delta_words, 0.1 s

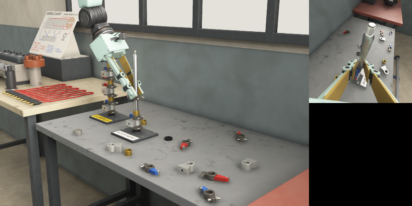R -80 330 1428, 48 82 -32, -54 0 -84, 28. Camera 1227, 0 26 97, 100 1 0

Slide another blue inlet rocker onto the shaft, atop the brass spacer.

R down 31 tipaway 0 close 10
